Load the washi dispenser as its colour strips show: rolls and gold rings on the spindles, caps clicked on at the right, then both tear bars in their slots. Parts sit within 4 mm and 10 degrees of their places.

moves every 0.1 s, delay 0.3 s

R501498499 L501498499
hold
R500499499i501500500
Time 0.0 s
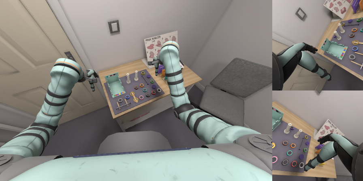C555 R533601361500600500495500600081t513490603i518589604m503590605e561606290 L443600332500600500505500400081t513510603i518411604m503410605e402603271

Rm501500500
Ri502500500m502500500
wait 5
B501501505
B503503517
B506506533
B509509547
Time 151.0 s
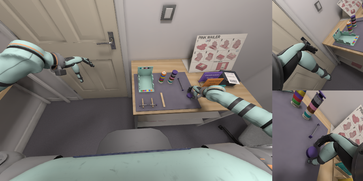C558 R605649334500600500504500600052t513507604i520572605m505572605e630578247 L441583329519598504469510405081t513510603i518411604m503410605e370558258

hold
R500498499t500503500i500497500m500497500
Rt500505500i500495500m500495500
Rt500505500i500495500m500495500
Rt500505500i500495500m500495500
R500499499t500504500i500495500m500495500
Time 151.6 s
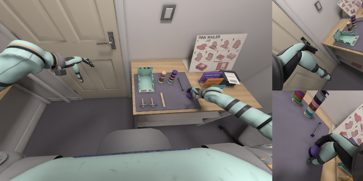C558 R605651334500600500504500600050t513508604i520570605m505571605e629580247 L441583329519598504469510405081t513510603i518411604m503410605e370558258

R500500499t500504500i500495500m500495500
R500499499t500504500i500495500m500495500
Rt500499500i500495500m500497500
R500497499t500504499i500498499m500498499
R499496499t501516497i499494499m500494498
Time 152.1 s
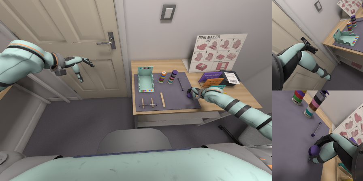C558 R605652334500600500504500600037t513514605i520563605m505563606e629580247 L441583329519598504469510405081t513510603i518411604m503410605e370558258

R497490501t502527493i498490497m500490496
R494482503t502527492i498488497m500488496
R485474509t502524493i498486497m499485496
R475467515499500500500
R470464519m500485495
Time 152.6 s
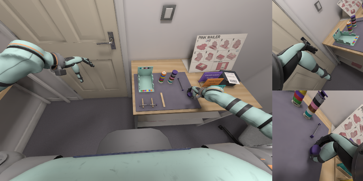C558 R604649335500600500504500600029t513519604i520560605m505561605e629579247 L441583329519598504469510405081t513510603i518411604m503410605e370558258

R467463522t502524492m500486495
R465463523
R465464523
R463469524
R461474526
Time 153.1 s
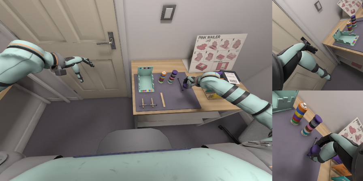C558 R590631345500600499504501600028t513519604i519559605m505560605e628577257 L441583329519598504469509405081t513510603i518411604m503410605e370558258

R464482527
R469491528
R478500526
R485506522
R488505514t501524493
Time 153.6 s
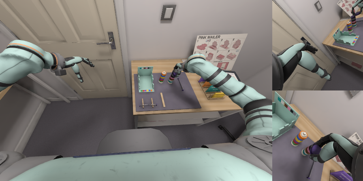C558 R570618360501600499504501600028t513519604i519559605m504560605e618579277 L441583329519598504469509405081t513510603i518411604m503410605e370558258

R490502507
R494499502
hold
hold
R501499499
